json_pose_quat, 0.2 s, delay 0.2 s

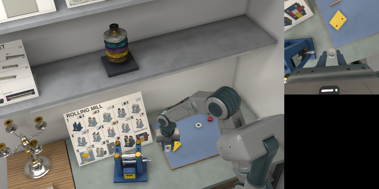R 467 190 143, 0 0 -100, -31 -95 0, 32. Base. Camera -442 553 1417, 71 -20 -68, -33 -94 -6
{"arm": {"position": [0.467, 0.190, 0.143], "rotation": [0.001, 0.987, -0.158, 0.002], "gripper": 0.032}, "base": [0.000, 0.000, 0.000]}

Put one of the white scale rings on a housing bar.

{"arm": {"position": [0.477, 0.288, 0.198], "rotation": [0.001, 0.987, -0.162, 0.002], "gripper": 0.000}}
